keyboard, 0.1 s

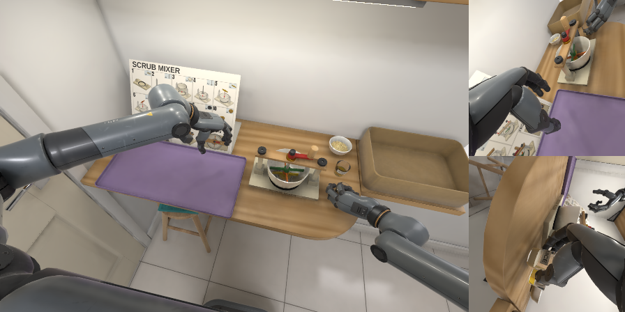R 361 680 369, 20 49 85, -97 -1 23, 44, tips 17 16 124, 26 76 125, 6 77 124, -13 40 67. L -62 546 459, 0 100 -1, -85 -1 -52, 62, tips 16 -7 123, 27 -86 125, 6 -86 125, -13 -40 66. Base. Head 11 53. Camera 716, 0 80 61, 100 0 0

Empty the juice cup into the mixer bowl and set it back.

R> x6 thumb 0 -1 0 index 0 -2 0 middle 0 2 0
